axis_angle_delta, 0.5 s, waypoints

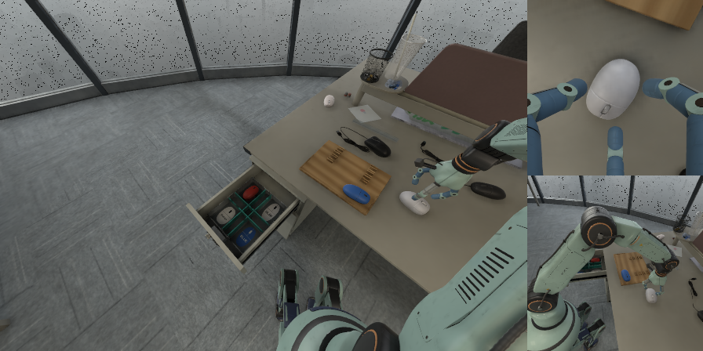R 434 -289 293, -1 1 -100, 68 -73 -1, 63, tips 0 -40 147, 34 20 147, -34 20 146. Base. Head 9 57. Camera 53 221 845, 54 9 -84, 16 -99 0

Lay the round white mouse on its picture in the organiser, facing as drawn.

position: -0.2 -1.5 -1.1; rotation: 0.20 0.50 0.84 0.1; gripper: 7.1; thumb: 0.0 -0.6 0.0; index: 0.5 0.3 0.0; middle: -0.5 0.3 0.0
